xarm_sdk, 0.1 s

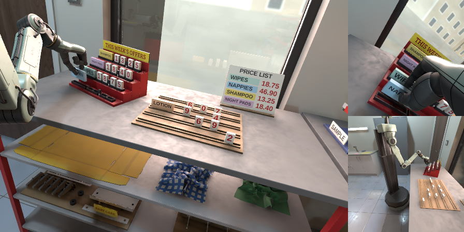R 382 495 940, 24 9 -97, 92 31 25, 0, tips 19 43 149, 21 70 150, 9 54 78, -14 51 70. Base. Camera 173 -541 1269, 55 70 -46, 82 -56 14
arm.set_servo_cartesian([382.0, 494.9, 940.3, 165.5, -0.4, 108.7])
arm.set_gripper_position(1)
arm.move_thumb(19.5, 42.5, 148.6)
arm.move_index(21.5, 69.8, 149.7)
arm.move_middle(8.5, 53.7, 78.1)
arm.move_ring(-14.2, 50.5, 69.6)
base.move(0.0, 0.0, 0.0)

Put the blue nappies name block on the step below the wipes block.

arm.set_servo_cartesian([382.5, 494.4, 935.7, 165.2, -0.5, 109.0])
arm.set_gripper_position(0)
arm.move_thumb(20.3, 50.0, 146.4)
arm.move_index(22.2, 64.1, 148.0)
arm.move_middle(8.5, 53.7, 77.9)
arm.move_ring(-14.2, 50.6, 69.6)
